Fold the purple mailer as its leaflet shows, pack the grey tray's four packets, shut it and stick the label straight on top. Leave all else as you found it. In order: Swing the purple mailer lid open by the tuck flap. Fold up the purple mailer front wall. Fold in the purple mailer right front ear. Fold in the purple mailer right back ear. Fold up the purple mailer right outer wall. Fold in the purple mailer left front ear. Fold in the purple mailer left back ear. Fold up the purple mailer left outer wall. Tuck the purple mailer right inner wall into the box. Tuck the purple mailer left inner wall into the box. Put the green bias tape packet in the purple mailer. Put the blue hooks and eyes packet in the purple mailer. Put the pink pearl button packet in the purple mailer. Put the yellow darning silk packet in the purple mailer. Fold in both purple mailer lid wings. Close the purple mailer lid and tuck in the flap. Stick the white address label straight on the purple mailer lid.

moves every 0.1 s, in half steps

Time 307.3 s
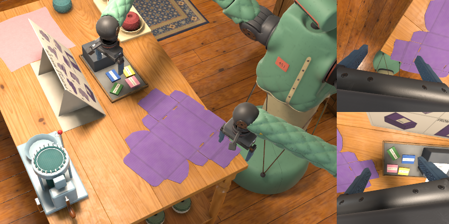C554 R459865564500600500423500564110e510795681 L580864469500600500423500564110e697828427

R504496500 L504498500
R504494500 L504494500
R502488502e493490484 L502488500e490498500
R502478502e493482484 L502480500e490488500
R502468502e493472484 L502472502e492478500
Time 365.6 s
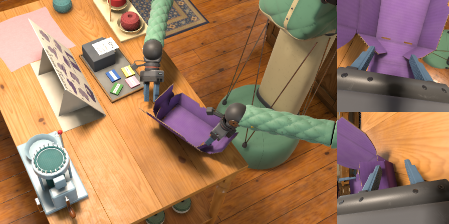C554 R503895544500560420440564548054e522875712 L567895503476596516563503578082e697810459

R520498487 L492508512500500502488e482506501
R527498481 L495510514500500502500
R535498475 L494510512500500500476
R537500473 L493514516500500500500
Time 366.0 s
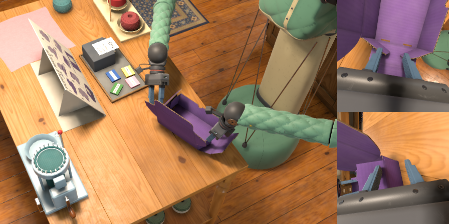C554 R509895539500560420440564548054e524878708 L566896505475596516562503578044e696810459

R531500477 L493512518500500500478
R527500479 L491516522502500498500
R525498481 L491514518506502496488
R523496485 L493514514514506489500
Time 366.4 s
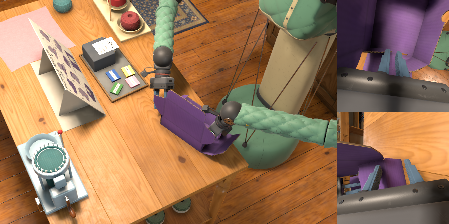C554 R513896535500560420440564548054e526881703 L564899507476596517563502578013e693812459

R520496489 L494514512517506485500
R512498494 L496512510512504490500
L500512508
hold
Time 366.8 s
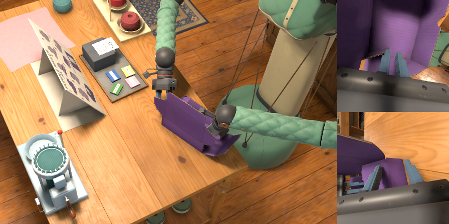C554 R515895534500560420440564548053e527882702 L563899509482595525565492576014e690812460

hold
R479496519500500498505e484482511
R451494538498498498509
R432492553498498498500
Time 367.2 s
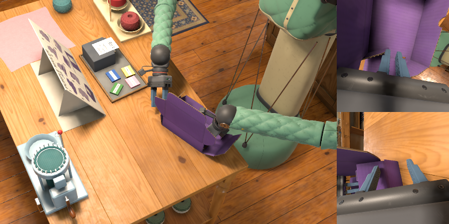C554 R509895538501560420441565548062e524878706 L563899509482595525565493576013e689812460

R434492552498498498504 L502506504
R434490552498500498500 L502488504
R442492548498500498500 L504468502502500498523
R465492531 L508458496500500500500
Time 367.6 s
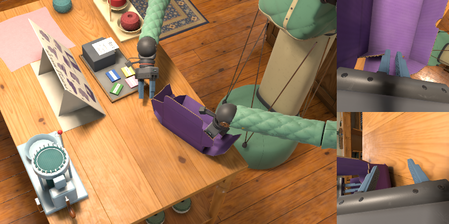C554 R497894547502559419441566547066e520872716 L563897509483595526565491576013e690812459

L516462487496498502540
R502496502 L519474485494498504535
L519482483494498504537
L517486483494496504500
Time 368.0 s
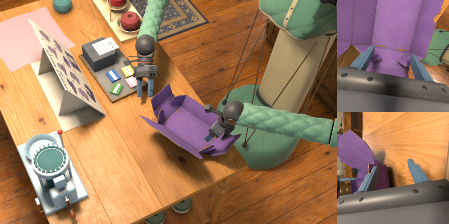C554 R496894549502559419441566546066e520871717 L567891505479595522564496577085e696809459

L515488483494496504526
L517486483494498504500e516486497
L515486485494498504500e514488497
L510490492
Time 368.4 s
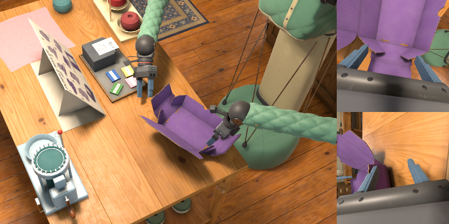C554 R496894549502559419442566547066e520871717 L570889501476596517562501578108e701806459

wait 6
R502498502
hold
hold
hold
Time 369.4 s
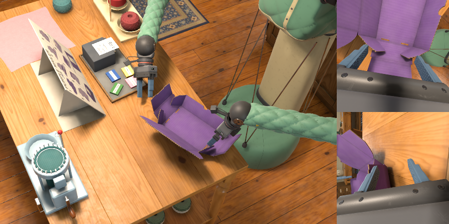C554 R496894549502559419441566547066e520871717 L570889501476596517562501578108e702806459

R510496496 L502518504
R520496489 L504536504
R523498485 L504534504
R521498483 L500518502
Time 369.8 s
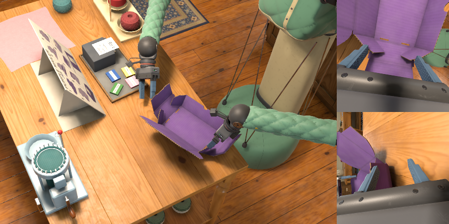C554 R499894547502559419441566547066e521873715 L571894501476596517562501578108e701808459

R521498483 L500514504
R523498483 L500518504500500500491
R527498481 L498520508
R533498475 L496518510500498500473
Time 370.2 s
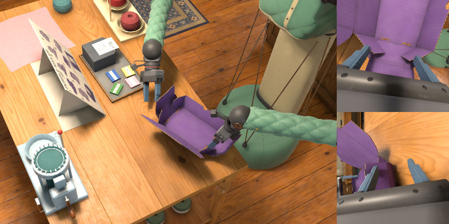C554 R504894542502559419442566546066e522875711 L571895501476596517562502579099e702809459

R537498471 L495518514
R537496473 L493514514502500500485
R535494475e503508468 L491516516
R533492477 L491514514500502498485
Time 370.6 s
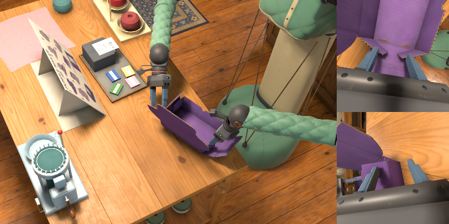C554 R512893536503559419442567547066e524879705 L570896502475595517561502579064e700809459

R527494479 L491518516
R525496481 L491514516502502498488
R523498485 L493516516504502498500
R522500487500498500496 L493514514506502496490
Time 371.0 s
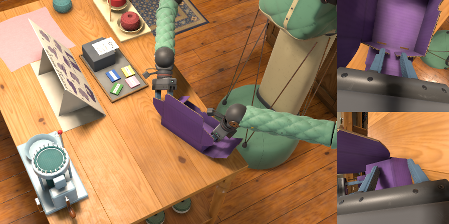C554 R517893532502559419442566547066e525881701 L568897504476595518562501578035e698811459

R520506487504498506500 L493518514508502494500
R516510489508500510500 L493518514508504494500
R512508494506500508500 L496516512506502496500
hold
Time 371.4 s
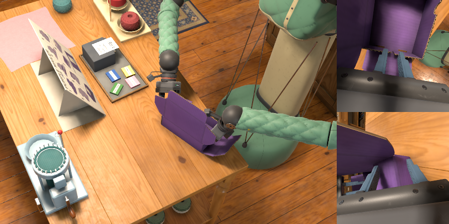C554 R520895530500562421438562549062e526882697 L567898506479595523563496577024e695812459

R500500502
hold
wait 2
R502500502502502502485
R504500500504502506481 L502516506
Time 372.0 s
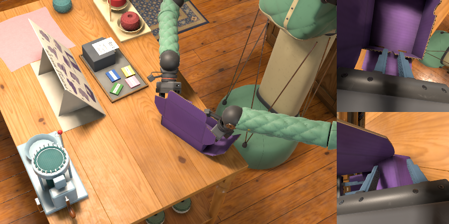C554 R520895529499562422438561549062e526882697 L567898506479595523563495577024e695812459

R506502498513500514500
R504504500519500523490
R502506500521500527500
R502508500523500527496
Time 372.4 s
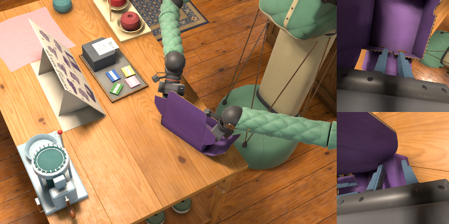C554 R521896529490569429431546555040e525881692 L567898506479595523563495577024e695812459

R500506502523500527500
R500506502523500527494
R500508502523500527495
R500508502523500527490
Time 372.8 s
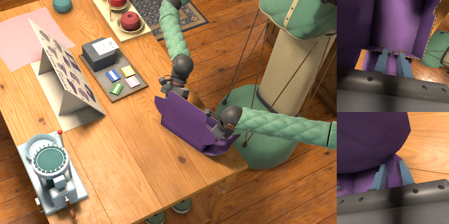C554 R520898529475577441424522561031e522878685 L566898506479595523563495577024e695812459

R498512504523500527500e487482460
R494516506521500525490e487484466
R494520506511500518500
R496524508498500510500
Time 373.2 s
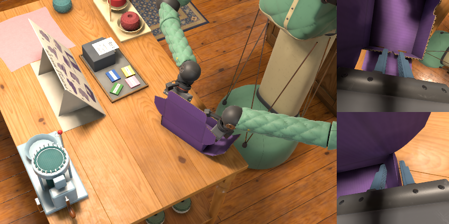C554 R520901530461578451422500563031e520876680 L566899506479595523563495577024e695812459

R496524508494500506500
R496524508494500506500
R496520506496500504490 L502516506
R496514504500500502486
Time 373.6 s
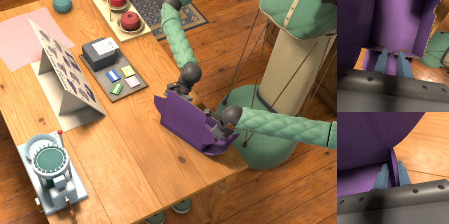C554 R519905530458574447422500562022e522878683 L566898506479595523563496577025e695812459

R496504504
hold
hold
hold
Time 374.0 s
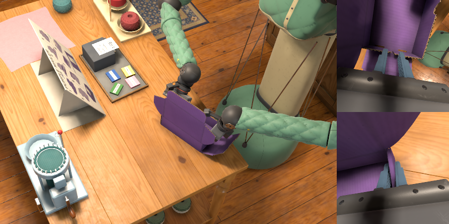C554 R519905531458574447422500562012e522878683 L566898506479595523563495577024e695812459

R502502500500500500496
hold
R502502500502500500510 L504512506
R500504502510502510503 L504482504500500496500e486490499
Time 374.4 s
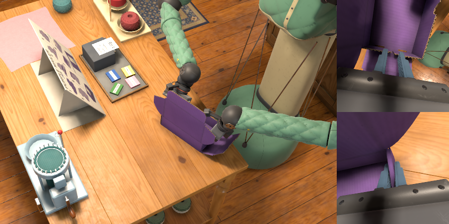C554 R518905531458574448422500562010e522878684 L566898506479595523563495577024e695812460

R498504504517502521500 L504444504498500494497e490472494
R498510502515502519500 L506408500488498492500e486458493
R500514504506500510500 L512396492480492489500e482452493
R500522506 L529422473488470494500e526466495
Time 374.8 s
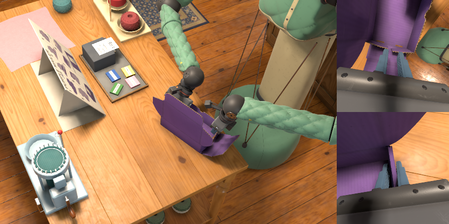C554 R518906531451574453422487562017e521877680 L568883505483597515561498579021e694803458

R502530506 L548456452502446508509e582482501
R504530504 L562484436511434518500
R506528502500500500492 L562494434515432523514
R504516500492500492500 L558500438517434523500
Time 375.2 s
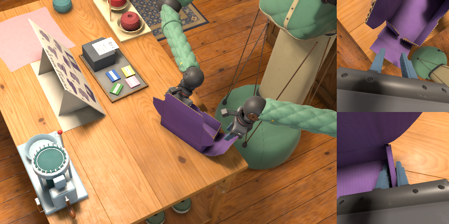C554 R518907531451575455423487562016e521877679 L579878493468594510522497598035e717801460

R504504500481500483500 L558500440517434523505
R502502500484500489500 L550502446519434525500
L540510454521436527504
L529520463525438529500
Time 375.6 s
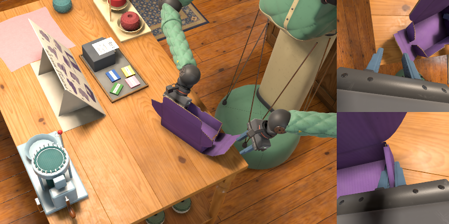C554 R519907531459576449422500563009e522879683 L590879481448586502475483595044e740800466

R498502502496500504497 L515528473527440531505e539508517
L503536482527444533500e518516511
L496538488527450531500
L492536492527456529505
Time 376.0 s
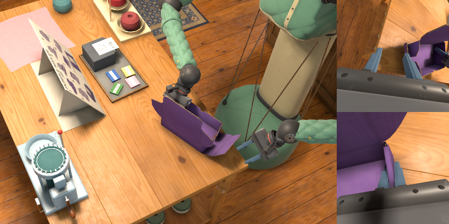C554 R519907531459576449422500563009e523878683 L592885476433574494449460576049e747802469

L492532494525460527500
L494532494521462525500
L496522496517472519500e496538506
L498508500508486512500e494516500
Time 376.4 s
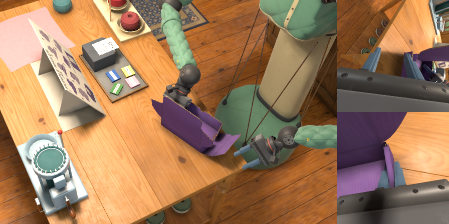C554 R519907531459576449422500563009e522878683 L590894474422561485440437549054e748810471

Le492506498
L500498502
hold
hold
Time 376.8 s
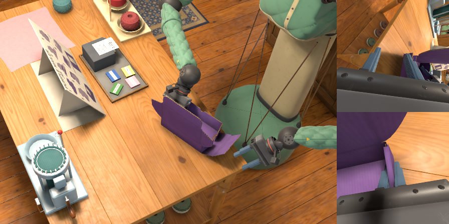C554 R519907531459576449422500563009e523878683 L590894474421560484441435548054e748810471

R500494502
R500488502
R500488502
R500492502498500504505
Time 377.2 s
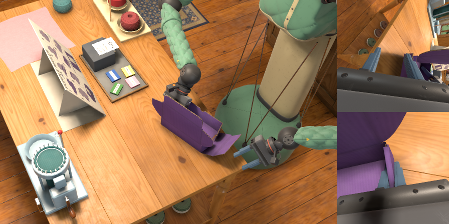C554 R519906531458575449422499563009e522878683 L590894474422560484441435548054e748810471

R498496504506500512500e491490478
R496498506517500521500
R496506504513500518500
R500512502506500508500
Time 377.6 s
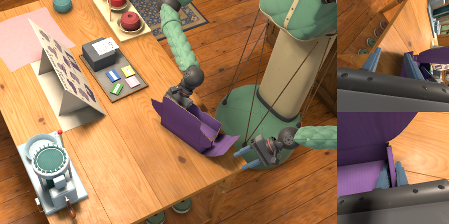C554 R518906531451574454422487562015e521876680 L590894474421560484441435548054e748810471

R500518502
R500524502
R500532502
R500536502
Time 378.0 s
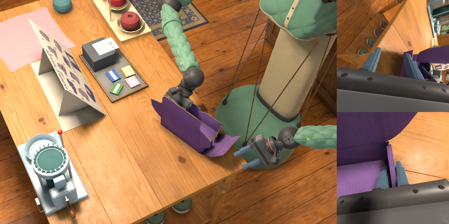C554 R518907531451575455422487562016e521877679 L590893474421560484441435548054e748810471

R500536502
R500530500496500502492
R500514498488500494500
R502500498479500487500
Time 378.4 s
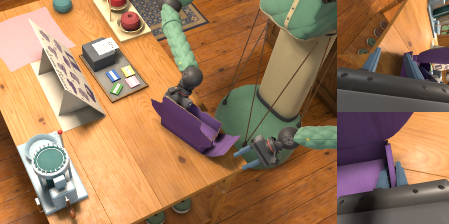C554 R519908531454577455422490562014e522877680 L590894474421560484441435548054e748811471

R500496498480500491500
hold
hold
hold
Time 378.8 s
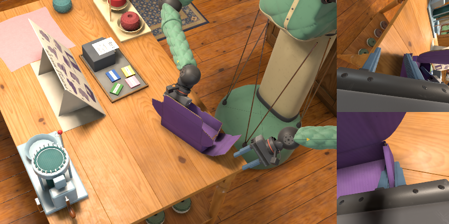C554 R519907531459576449422500563009e522878683 L590894474422560484441435548054e748810471

hold
hold
R498494502496500502495
R498488502496500502495e494494496
R500488502496498502495e494492494
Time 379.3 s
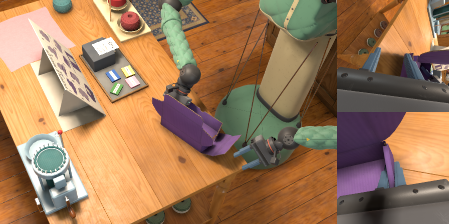C554 R519906531458575449422500563009e522878683 L590894474422560484441435548054e748810471

R500492502498498502510
R500496502500500500504
R500496502
hold
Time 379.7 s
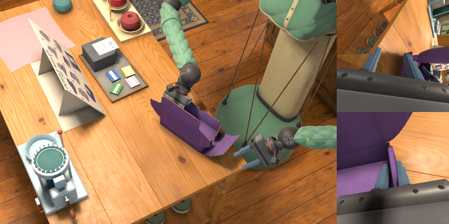C554 R519906531458575448422500562013e522877683 L590894474421560484441435548054e748810471

hold
hold
R500498504500500500495
hold
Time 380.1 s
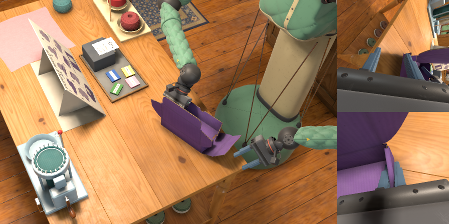C554 R519906531458575448422500562009e522877683 L590894474421560484441435548054e748810471

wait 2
R500500502
R500508502
R500516502
R500524502
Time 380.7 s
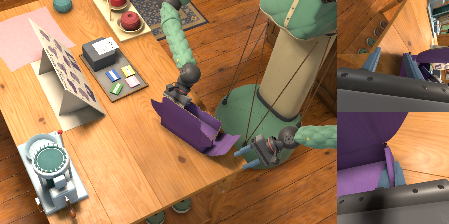C554 R519906531458574448422500562009e522878683 L590894474421560484441435548054e748810471

R500532502
R500540502
R500544502
R500544502
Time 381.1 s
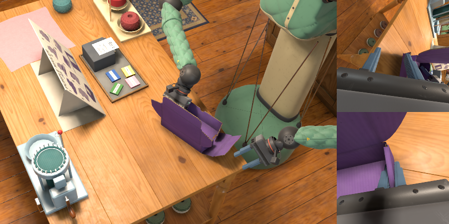C554 R519907531458575448422500563009e522878683 L590894474421560484441435548054e748810471

R500538502
R500522502498500502500
R500504500
R500500500
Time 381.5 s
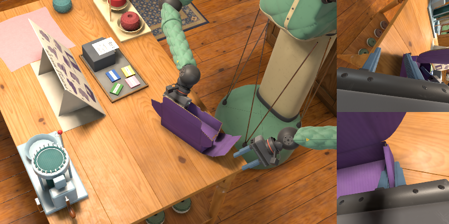C554 R519908531459576449422500563009e522878683 L590894473422560484441435548054e748811471

hold
hold
hold
R502496504500500500500
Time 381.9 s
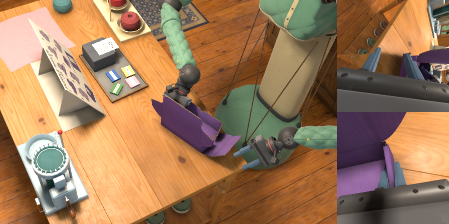C554 R519907531459576449422500562009e522878683 L590894474421560484441435548054e748810471

hold
hold
hold
R500496504500500500500
hold
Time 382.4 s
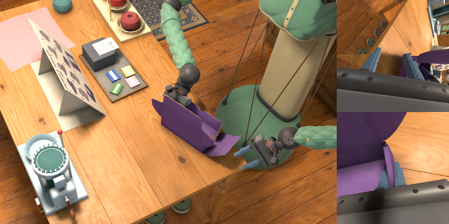C554 R519907531460577450422500562009e522878683 L590894474421560484441435548054e748810471

R500496502
hold
R502496502498500500505
R500498502498500500504
R500498502
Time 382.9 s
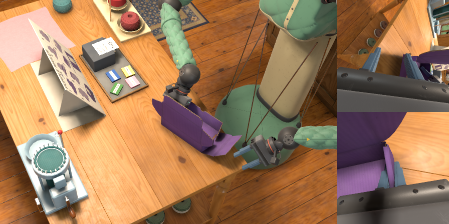C554 R519907531460577450422500562014e522878683 L590894474421560484441435548054e748810471

R500498502500500500500
R500498502500500500506
R498492502495500518500
R494482502489498540500
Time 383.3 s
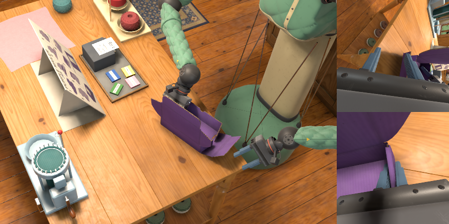C554 R519906531457574449422497562019e522878683 L590894474422560484441435548054e748810471

R498484504491496538495
R500492504495498522500
R500500504
hold
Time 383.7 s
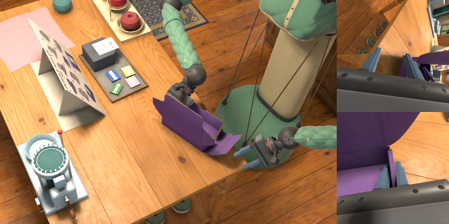C554 R518904531446564446422486561015e523879684 L590894474421560484441435548054e748810471

R498506504
R500506504
R500512504
R500520504
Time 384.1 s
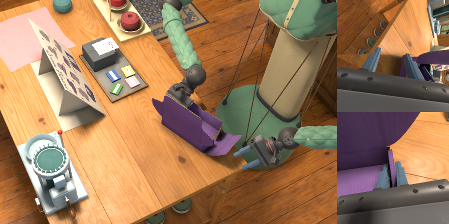C554 R518904531446565446422486561015e523879684 L590894474421560484441435548054e748810471

R500528504
R500536504e508510500
R500536504
R500534504
